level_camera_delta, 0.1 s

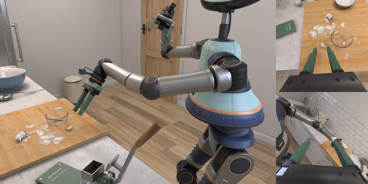R 99 163 1161, -29 36 -89, -91 -40 14, 80. L -256 459 916, -49 76 -43, -66 -1 75, 35. Camera 1463, 0 38 93, 100 0 0

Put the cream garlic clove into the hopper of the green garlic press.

R500500500 L484525490502500498500
